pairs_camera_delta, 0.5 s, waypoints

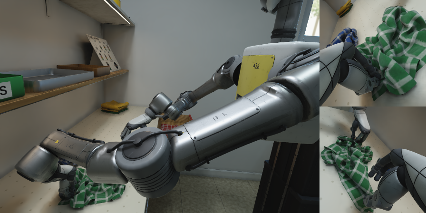R -118 174 820, -15 96 23, -93 -6 -37, 44, tips 14 21 134, 25 80 136, 6 81 135, -11 81 131. L -331 318 643, -7 95 30, 2 30 -95, 0, tips 18 -44 133, 26 -55 136, 3 -50 133, -11 -51 131. Base. Camera 1313, 7 -96 -26

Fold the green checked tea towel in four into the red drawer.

R: position x=+0 y=+0 z=+0 rotation rx=+0.0 ry=-0.5 rz=+0.0 grip=-1 thumb thumb_x=+0 thumb_y=+0 thumb_z=+0 middle middle_x=+0 middle_y=-1 middle_z=+0 ring ring_x=+0 ring_y=-1 ring_z=+0 | L: position x=+7 y=-21 z=-16 rotation rx=+0.1 ry=-0.8 rz=-0.3 thumb thumb_x=+4 thumb_y=-34 thumb_z=-19 index index_x=-7 index_y=+22 index_z=-11 middle middle_x=+2 middle_y=+7 middle_z=-4 ring ring_x=+0 ring_y=-2 ring_z=+0 | base forward=+0 left=+0 turn_left=+0.0
